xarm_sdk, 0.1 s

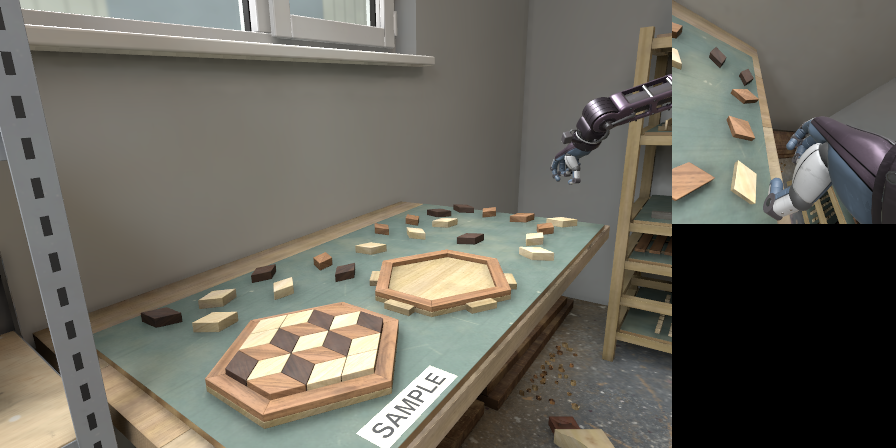R 545 -327 124, 0 -1 -100, 84 -54 0, 26, tips 13 12 90, 13 66 91, 5 37 63, -9 34 55, -18 33 51. Base. Camera 46 862 359, 75 -61 -26, -65 -76 -5
arm.set_servo_cartesian([545.3, -327.4, 123.7, -180.0, 0.5, 57.6])
arm.set_gripper_position(276)
arm.move_thumb(13.1, 12.4, 90.5)
arm.move_index(13.2, 65.7, 91.3)
arm.move_middle(5.0, 36.5, 62.8)
arm.move_ring(-8.5, 34.1, 55.2)
arm.move_little(-18.3, 32.6, 50.5)
base.move(0.0, 0.0, 0.0)

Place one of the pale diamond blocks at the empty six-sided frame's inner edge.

arm.set_servo_cartesian([546.2, -327.2, 106.9, -180.0, 0.4, 57.5])
arm.set_gripper_position(279)
arm.move_thumb(13.2, 12.0, 90.7)
arm.move_index(13.1, 65.8, 91.4)
arm.move_middle(5.0, 36.5, 62.9)
arm.move_ring(-8.6, 34.2, 55.1)
arm.move_little(-18.1, 32.7, 50.7)
base.move(-0.1, -0.1, 0.0)
